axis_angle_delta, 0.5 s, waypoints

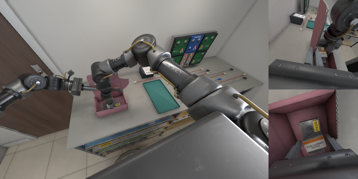R 514 -13 46, 0 0 -100, -100 7 0, 82. L 590 63 160, -11 -88 -47, -99 12 0, 6. Base. Camera 122 -30 606, 60 -25 -76, -39 -92 0

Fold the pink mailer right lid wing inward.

right position: -0.4 -2.3 6.5; rotation: 1.00 -0.10 0.00 2.0
left position: 0.0 0.0 0.0; rotation: -0.21 0.94 -0.27 0.1; gripper: 0.0
base: 0.0 0.0 0.0
